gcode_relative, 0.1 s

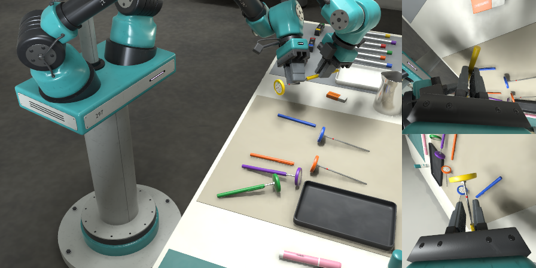R 644 139 119, 48 -55 -69, -61 36 -71, 18. L 697 214 124, -33 -9 -94, 84 -48 -25, 8. Camera 1031 -945 750, -44 67 -59, 84 55 1

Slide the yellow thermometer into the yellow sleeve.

T1 G91 G1 X-2.1 Y-2.1 Z0.4 A2.7 B-1.7 C3.1 S17.6
T2 G91 G1 X0.0 Y0.0 Z0.0 A0.0 B0.0 C0.0 S0.0
